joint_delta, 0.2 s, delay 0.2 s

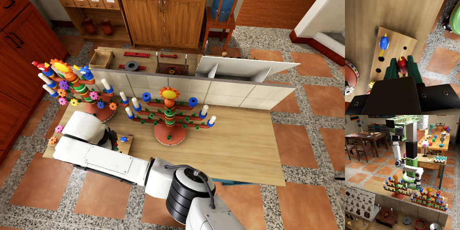R joints -37 39 -61 74 33 -95 144, 566 508 111, 2 -2 -100, -75 -66 0, 22. Torso joints 599. Base. Head 20 63. Camera 501 217 720, 43 16 -89, 35 -94 0

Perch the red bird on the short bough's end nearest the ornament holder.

R506546463511534478356494
